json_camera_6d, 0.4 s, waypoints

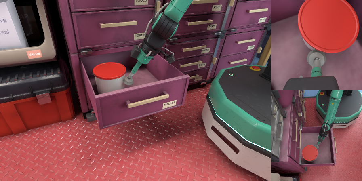R -38 -36 718, -47 60 64, 0 -73 68, 40. Camera 440, 2 -82 -57
{"arm": {"position": [-0.038, -0.036, 0.718], "rotation": [-0.882, -0.323, -0.345, 0.000, -0.729, 0.684], "gripper": 0.040}}

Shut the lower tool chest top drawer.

{"arm": {"position": [-0.054, -0.041, 0.721], "rotation": [-0.880, -0.325, -0.347, -0.001, -0.729, 0.684], "gripper": 0.040}}
